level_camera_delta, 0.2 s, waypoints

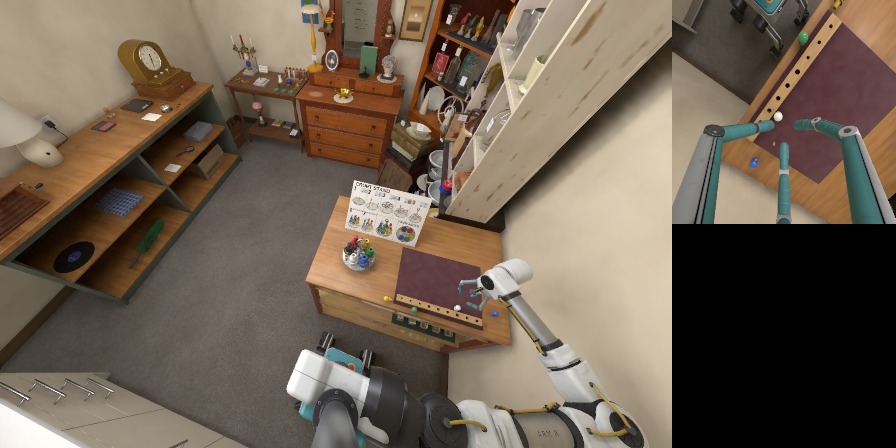R 558 976 264, -1 100 0, 19 0 98, 34, tips 0 -24 199, 20 12 199, -20 12 200. Base. Camera 1958, -1 83 55, 100 1 0

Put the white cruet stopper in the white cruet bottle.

R516577491500500499501t500500500i500500500m500500500 B500500500
